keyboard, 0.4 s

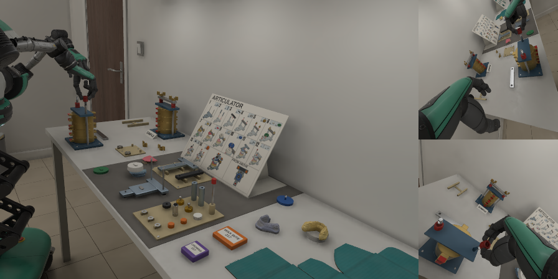R -503 287 1375, -1 100 0, 81 0 59, 13, tips 15 30 124, 23 59 125, 6 58 125, -10 43 56, -22 42 51. L -658 250 1697, 0 100 -1, -95 0 32, 64, tips 15 -7 124, 24 -86 125, 6 -86 126, -10 -41 66, -21 -39 60. Base. Camera 513, 2 31 95, 100 -6 0

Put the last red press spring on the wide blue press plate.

R> f7 x13 thumb -1 1 0 L> x1
